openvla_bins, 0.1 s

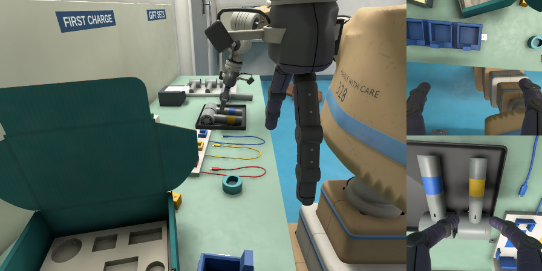R 75 -114 930, -21 84 49, -15 47 -87, 44, tips 0 -30 146, 0 30 146. L 95 13 278, 5 88 46, 4 -47 88, 126, tips 0 75 146, 0 -74 147. Base. Camera 419, -5 -88 -47

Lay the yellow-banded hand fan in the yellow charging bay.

128 134 131 128 128 128 69 128 128 128 128 128 128 128 128 128 128 128 128 255 128 128 128 128 128 128 128 128 128
